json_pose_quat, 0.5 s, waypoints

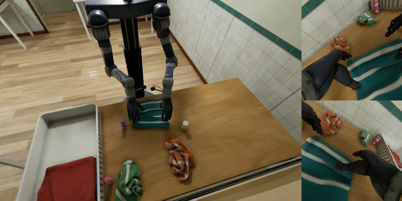R 520 -89 883, 6 13 -99, 98 -18 4, 73, tips 61 29 120, 22 114 121, 4 121 122, -14 124 114, -35 116 93. L 572 83 882, 1 -14 -99, -98 18 -4, 96, tips 15 12 123, 21 -104 125, 4 -107 125, -12 -107 122, -28 -105 102. Base. Camera 1045 -125 1733, -58 15 -80, 26 96 -1
{"right": {"position": [0.520, -0.089, 0.883], "rotation": [0.030, -0.764, -0.641, -0.066], "gripper": 0.073, "thumb": [0.061, 0.029, 0.120], "index": [0.022, 0.114, 0.121], "middle": [0.004, 0.121, 0.122], "ring": [-0.014, 0.124, 0.114], "little": [-0.035, 0.116, 0.093]}, "left": {"position": [0.572, 0.083, 0.882], "rotation": [0.042, 0.637, -0.768, 0.059], "gripper": 0.096, "thumb": [0.015, 0.012, 0.123], "index": [0.021, -0.104, 0.125], "middle": [0.004, -0.107, 0.125], "ring": [-0.012, -0.107, 0.122], "little": [-0.028, -0.105, 0.102]}, "base": [0.000, 0.000, 0.000]}

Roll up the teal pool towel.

{"right": {"gripper": 0.096, "thumb": [0.015, -0.013, 0.123], "index": [0.021, 0.106, 0.124], "middle": [0.004, 0.106, 0.125], "ring": [-0.012, 0.107, 0.121], "little": [-0.029, 0.105, 0.102]}, "left": {"index": [0.021, -0.106, 0.125], "middle": [0.004, -0.106, 0.126]}}
